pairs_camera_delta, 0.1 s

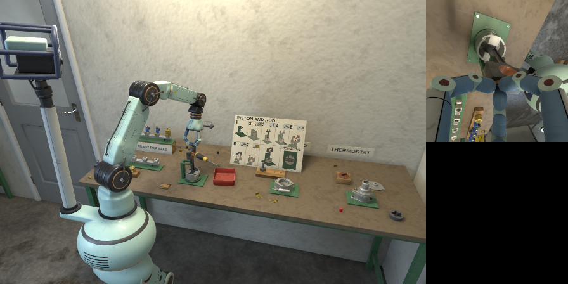R -106 20 1599, -9 97 22, -47 16 -87, 6, tips 0 -11 132, 10 5 133, -7 8 132. Base. Camera 996, -3 -87 -49

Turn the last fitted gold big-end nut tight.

position x=+0 y=+1 z=+0 rotation rx=+0.0 ry=-0.2 rz=-0.1 grip=-2 thumb thumb_x=+0 thumb_y=-1 thumb_z=+0 index index_x=+0 index_y=+0 index_z=+0 middle middle_x=-1 middle_y=+0 middle_z=+0 | base forward=+0 left=+0 turn_left=+0.0
